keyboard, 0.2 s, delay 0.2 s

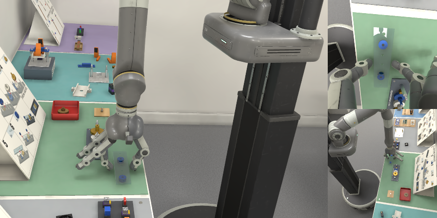R -61 710 1084, -2 100 0, -99 -2 -16, 48, tips 0 -37 176, 30 124 157, 0 34 178, -30 123 158. Camera 1502, 4 43 90, 100 -10 0

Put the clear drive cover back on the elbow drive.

> x22 thumb 0 2 0 middle 0 -3 0
